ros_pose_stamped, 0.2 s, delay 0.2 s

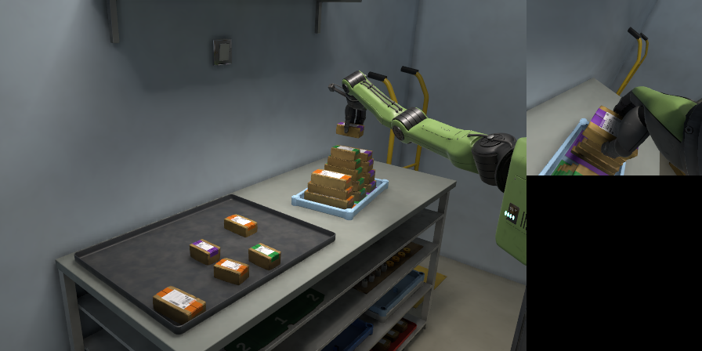R 171 -873 1010, 9 -12 -99, -66 -75 3, 48, tips 15 13 124, 21 77 126, 4 77 125, -13 76 121. Base. Camera 827 773 1438, -18 -92 -34, -98 18 2
pose: {position: {x: 0.1714, y: -0.8731, z: 1.0100}, orientation: {x: 0.935, y: -0.348, z: 0.061, w: 0.040}}
gripper: {position: 0.0483}
thumb: {thumb_x: 0.0152, thumb_y: 0.0134, thumb_z: 0.1243}
index: {index_x: 0.0210, index_y: 0.0767, index_z: 0.1255}
middle: {middle_x: 0.0043, middle_y: 0.0767, middle_z: 0.1252}
ring: {ring_x: -0.0125, ring_y: 0.0762, ring_z: 0.1214}
base: {forward: 0.0000, left: 0.0000, turn_left: 0.000}

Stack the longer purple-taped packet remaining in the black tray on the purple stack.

pose: {position: {x: 0.1780, y: -0.8712, z: 1.0104}, orientation: {x: 0.935, y: -0.348, z: 0.061, w: 0.039}}
gripper: {position: 0.0334}
thumb: {thumb_x: 0.0148, thumb_y: 0.0304, thumb_z: 0.1217}
index: {index_x: 0.0209, index_y: 0.0676, index_z: 0.1243}
middle: {middle_x: 0.0044, middle_y: 0.0718, middle_z: 0.1243}
ring: {ring_x: -0.0123, ring_y: 0.0732, ring_z: 0.1209}
base: {forward: -0.0167, left: 0.0002, turn_left: -0.033}
